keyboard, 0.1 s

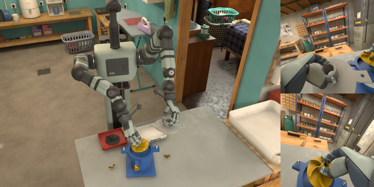R -11 865 848, 54 83 -13, -8 -10 -99, 12, tips 13 26 104, 19 49 105, 5 52 105, -8 36 47. L 136 846 967, -39 80 -46, -65 12 75, 35, tips 12 -16 104, 20 -63 105, 5 -64 105, -8 -36 46. Base. Camera 1043, 0 57 82, 100 1 0

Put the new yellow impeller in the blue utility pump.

R> f1 x12 L> x15
